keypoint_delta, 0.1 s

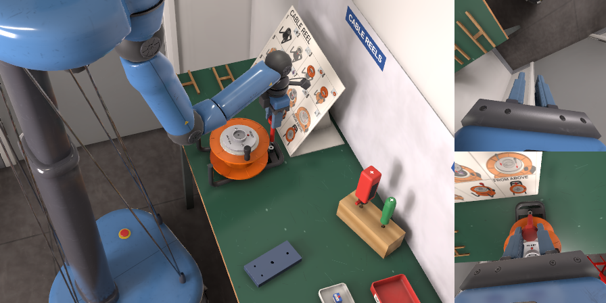R 141 1329 1241, 0 100 0, 39 0 -92, 30. L -329 1290 1652, 5 99 14, -94 0 35, 24. Base. Camera 1496, 0 77 64, 100 0 0

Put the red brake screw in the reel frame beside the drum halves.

R500505500512501473489501528 L500500500 B500500500
